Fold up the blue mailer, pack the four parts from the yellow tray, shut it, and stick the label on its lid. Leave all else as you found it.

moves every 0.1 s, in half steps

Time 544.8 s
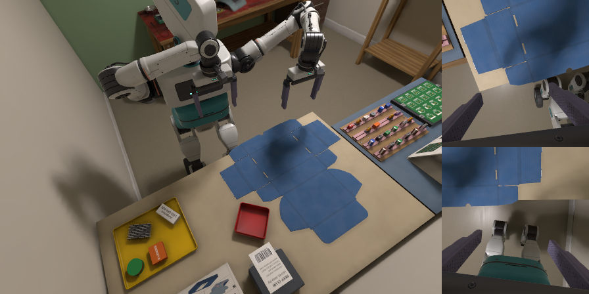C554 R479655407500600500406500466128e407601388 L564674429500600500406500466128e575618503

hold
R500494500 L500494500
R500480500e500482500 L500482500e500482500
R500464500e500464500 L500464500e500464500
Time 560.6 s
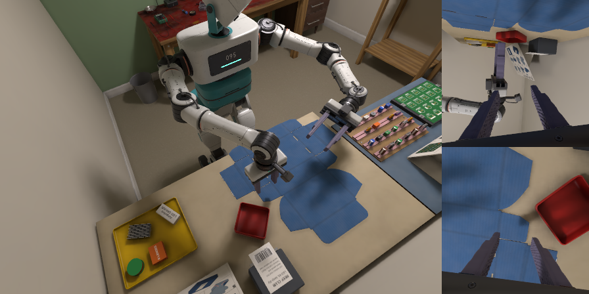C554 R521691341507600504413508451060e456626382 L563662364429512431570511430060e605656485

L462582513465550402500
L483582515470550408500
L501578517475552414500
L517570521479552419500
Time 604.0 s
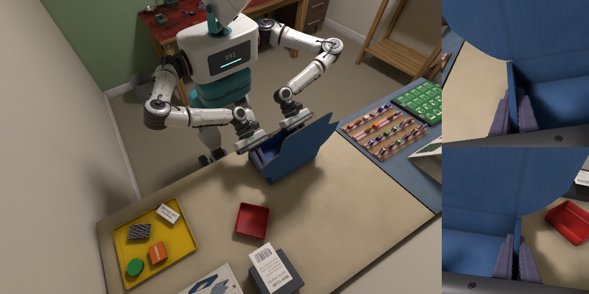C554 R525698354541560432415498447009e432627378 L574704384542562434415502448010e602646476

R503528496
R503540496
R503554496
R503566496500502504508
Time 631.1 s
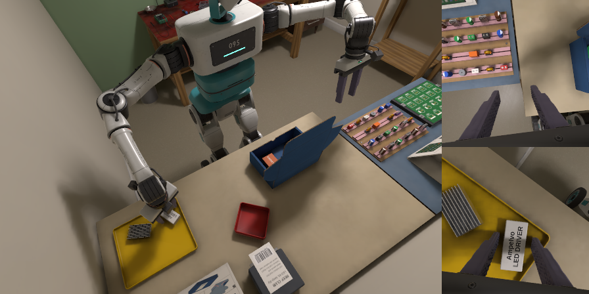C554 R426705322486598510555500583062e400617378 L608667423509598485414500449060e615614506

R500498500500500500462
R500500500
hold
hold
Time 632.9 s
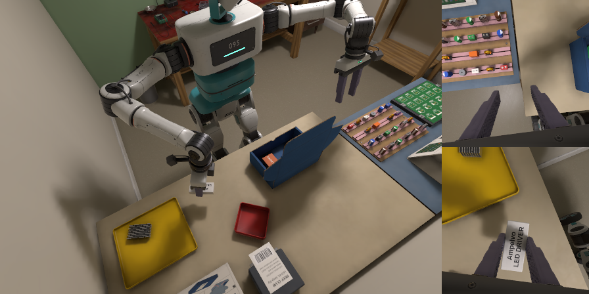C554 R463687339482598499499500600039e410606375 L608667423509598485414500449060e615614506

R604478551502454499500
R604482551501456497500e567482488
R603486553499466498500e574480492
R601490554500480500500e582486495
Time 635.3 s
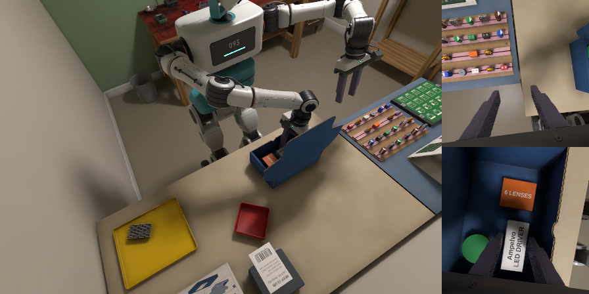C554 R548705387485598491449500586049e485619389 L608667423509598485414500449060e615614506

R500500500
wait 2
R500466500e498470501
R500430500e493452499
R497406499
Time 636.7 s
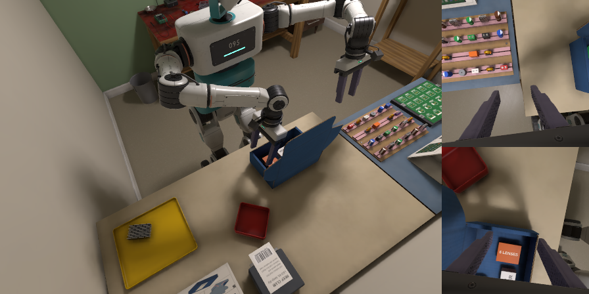C554 R515683368486599491448501585087e451603374 L608667423509598485414500449060e615614506

R390502437501500502510e401494487
R390502437
R391500439499498503505
R390502437499490503500
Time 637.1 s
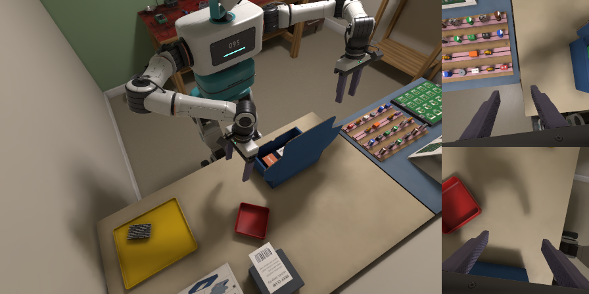C554 R492683354486599490447501585102e428602372 L608667423509598485414500449060e615614506

R390504437499482503500
R388504436497470504500
R386504437495460503500e403508528
R386504437495456503500
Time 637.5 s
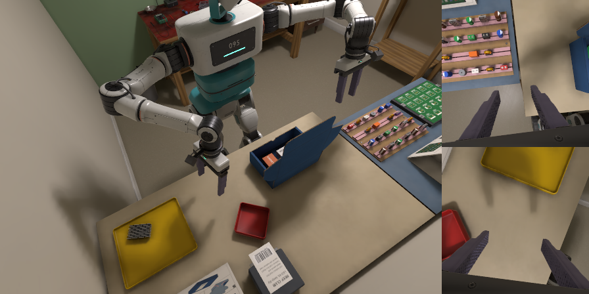C554 R467684340487598486430502571102e406605377 L608667423509598485414500449060e615614506

R386504437497454504500
R385504435497456504500
R385504435495456504500
R388504436495454503500
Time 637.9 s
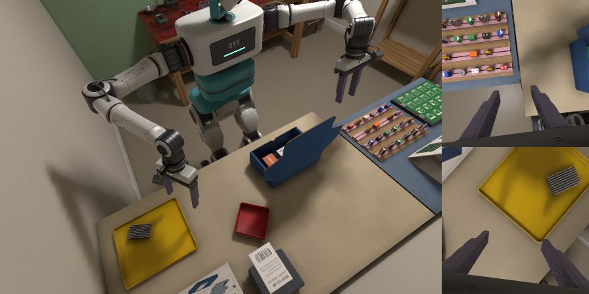C554 R442685326492598480410502544102e388611385 L608667423509598485414500449060e615614506

R388506436495454503500
R386506437495456504500
R386504437495456504500
R389504438495456503500
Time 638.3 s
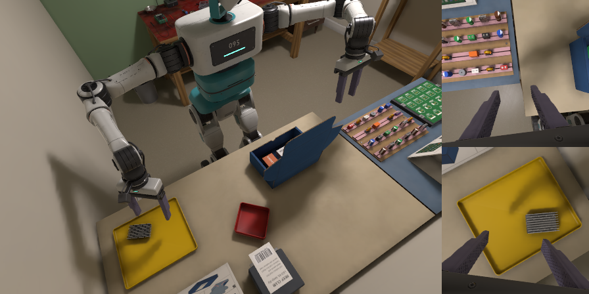C554 R417686312498597475401501511102e379616393 L608667423509598485414500449060e615614506

R396504443495458503500
R435502465495474503500e499494503
R478500486496490502500e498496501
Re500500500
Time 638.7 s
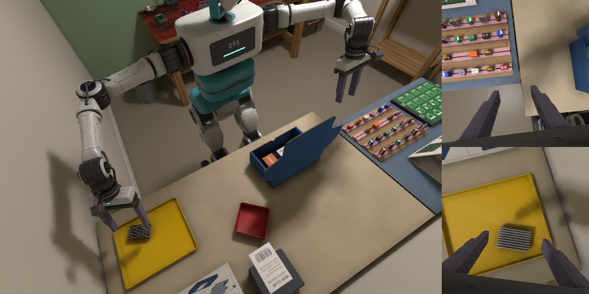C554 R402687304503596472400501491102e377616394 L608667423509598485414500449060e615614506

hold
hold
hold
hold
hold
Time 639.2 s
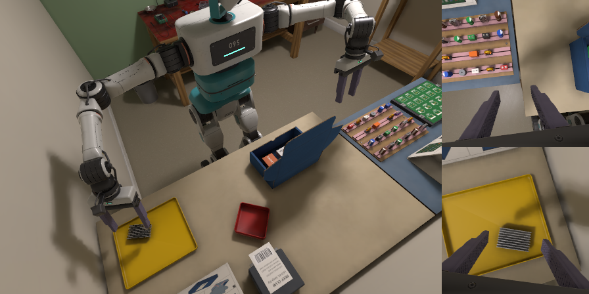C554 R403687304503596472400500491102e377616394 L608667423509598485414500449060e615614506

R503500501
hold
hold
hold
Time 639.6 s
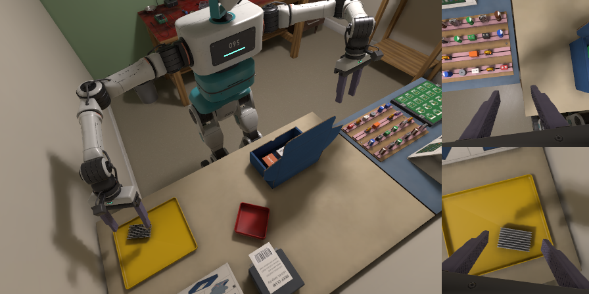C554 R403687304503596472400500491102e377616394 L608667423509598485414500449060e615614506

R499526498
R498554496
R496564497500502500500
R499556498
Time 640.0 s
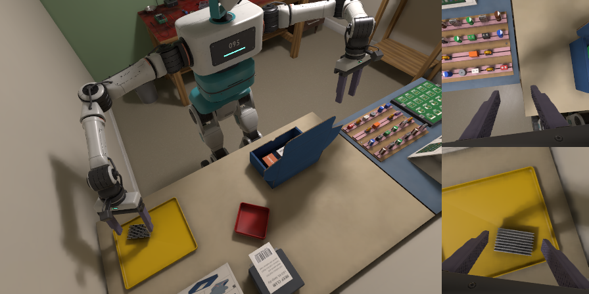C554 R402698304502596472400500492102e379618393 L608667423509598485414500449060e615614506

R500546500
R500538500500500500500
R500524500
R500508500
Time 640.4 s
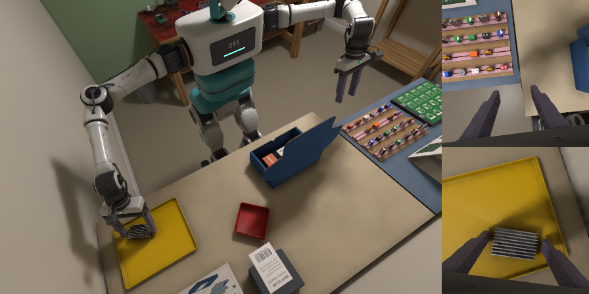C554 R402705304502596473400500492102e380619392 L608667423509598485414500449060e615614506

hold
R500498500500500500462
hold
hold
hold
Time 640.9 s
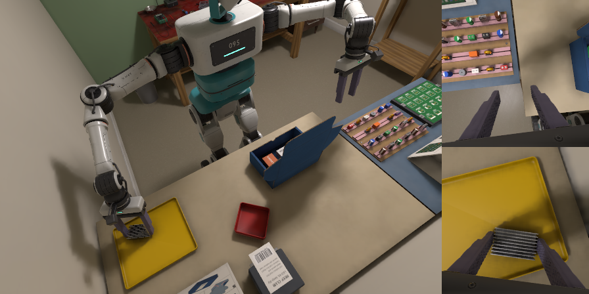C554 R402704304502596473400500492079e380619392 L608667423509598485414500449060e615614506

hold
hold
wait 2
R504466500
R514436507
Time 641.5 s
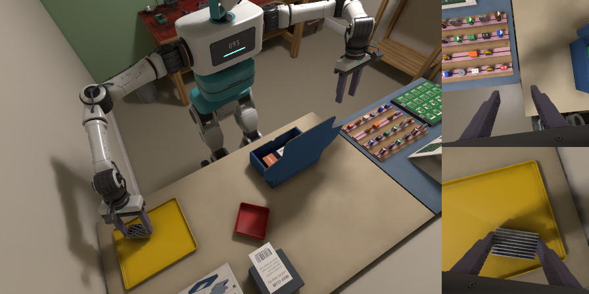C554 R403699304503596472400500492079e379619392 L608667423509598485414500449060e615614506

R549442523500494500500
R584466542500488500500
R604480551501486502500
R612484553502486499500e508488494
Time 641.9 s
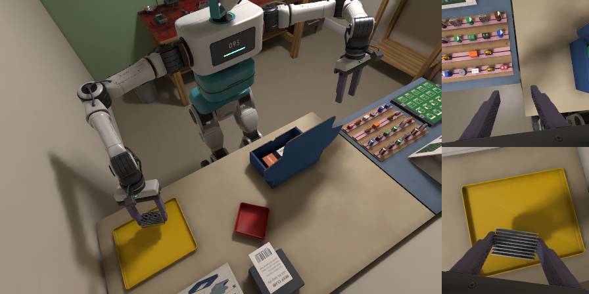C554 R422692313504596472401499484079e378618394 L608667423509598485414500449060e615614506

R614484554502486499500e516482486
R612484555502486499500e520484482
R612486555502486499500e528484476
R612486555502486499500e536484469
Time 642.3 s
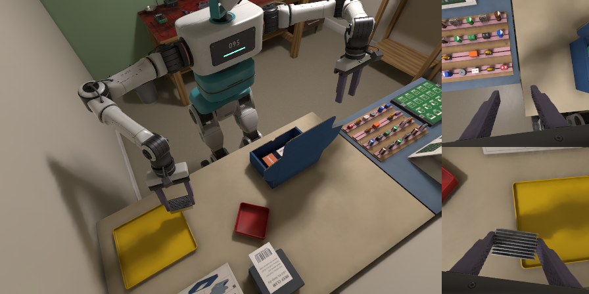C554 R446689325507596473403499474079e382614390 L608667423509598485414500449060e615614506

R612486555502486499500e541476470
R612486555501486497500
R612484553499486498500
R612484555500486500500
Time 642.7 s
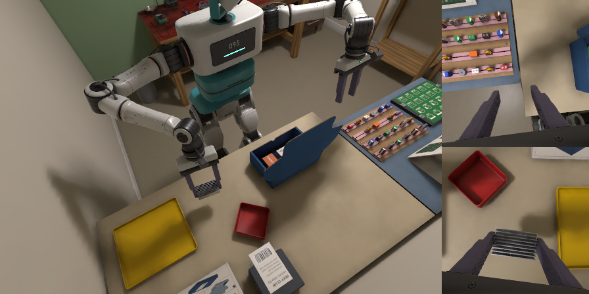C554 R471686337509596474407499464079e393609382 L608667423509598485414500449060e615614506

R612484555502486499500
R612484555502486499500
R612486553501486497500e585474473
R612488553499488498500
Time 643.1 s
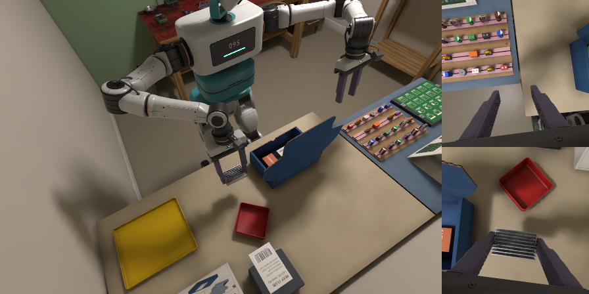C554 R495683348512596475411500455079e411604375 L608667423509598485414500449060e615614506

R612490553500490500500
R612494553500492500500
R611498552
R610500550501496497500e605494503
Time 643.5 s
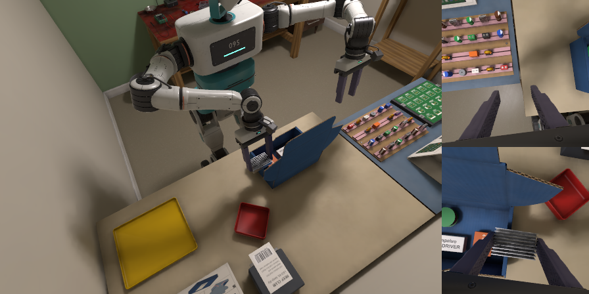C554 R520682360513596476413499451079e435601372 L608667423509598485414500449060e615614506

R610502550501494497500e605494512
R604508542
R575536513
R544564481499498498500
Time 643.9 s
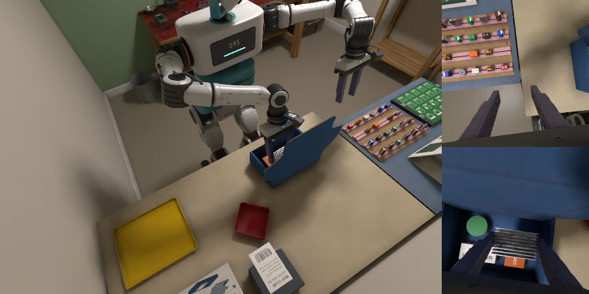C554 R539687366513596477414500449079e456603375 L608667423509598485414500449060e615614506

R522580472
R511580477
R503566488
R500546496499500498510
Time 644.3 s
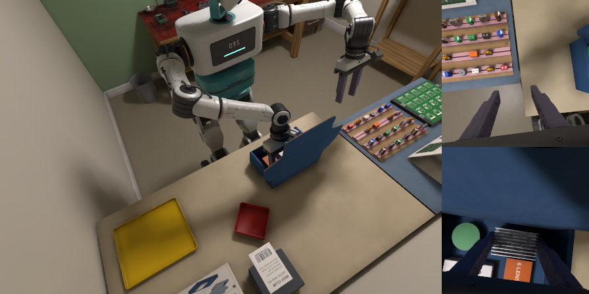C554 R541703362514596477414500448079e460613375 L608667423509598485414500449060e615614506

R499524498
hold
hold
hold
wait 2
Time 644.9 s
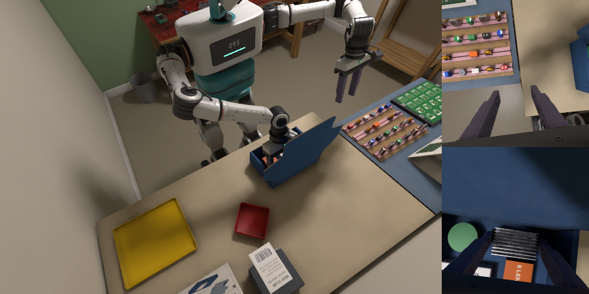C554 R541704362515596476414500448089e461615375 L608667423509598485414500449060e615614506

hold
hold
hold
R498500501
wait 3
R497468504
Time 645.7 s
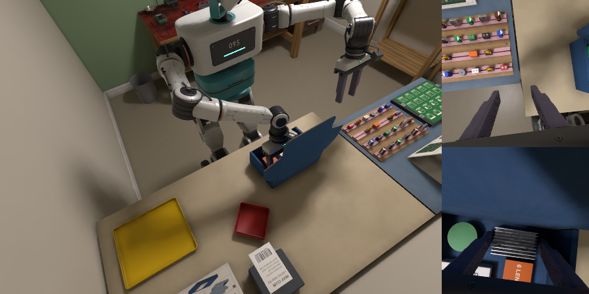C554 R541704362515596476414500448089e460614375 L608667423509598485414500449060e615614506

R494436510
R487414519
R480410527501500502497 L496498495500502500505
R468410513503494505500 L472484469503508501500
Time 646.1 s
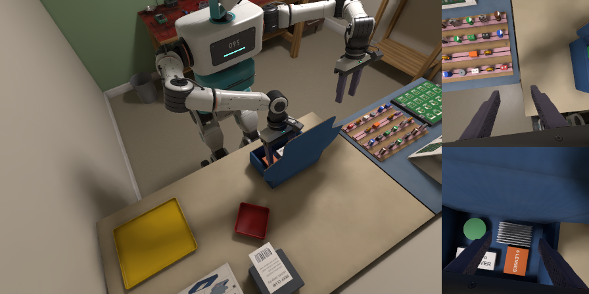C554 R538688366515596476414500448089e456605375 L607667423509598485414500450060e615614506

R459416493507486506500 L449470440505516502509
R450422473511480508496e448466498 L436462426505522502500
R447424463511478510495 L435462424505522502504
R448420460509476509500 L437462428505522502500
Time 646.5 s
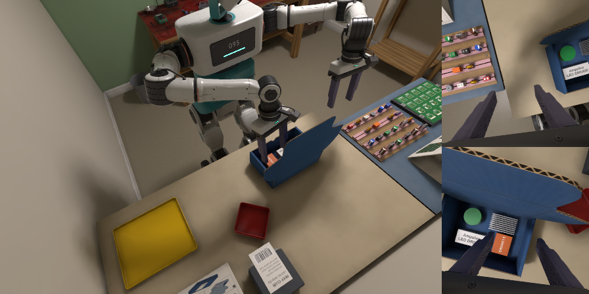C554 R528670361512598484422499437081e445598374 L595659408505599488407500463073e612610487

R447422459509476509497 L437464428505522502504e462468414
R450426460511478510500 L441466426503522501500
R459434460509476509500 L448468427503522501500
R486452456499474507500 L468478429500524496500
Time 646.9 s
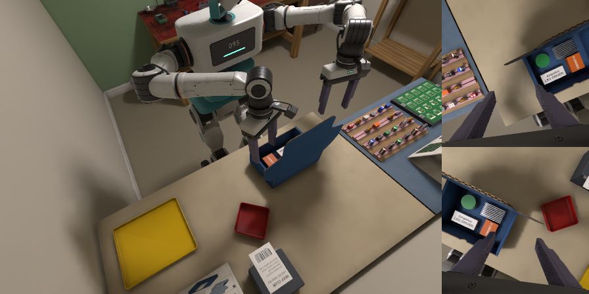C554 R518654353509599493435500424078e439594375 L582652393502600491402500479077e602604468

R512472455491472504500 L489486430495528489500
R535488452483470501500 L508494432490530485500
R543498455482470500500 L515500438489530485500
R531500472488482499500 L512502461491518491500
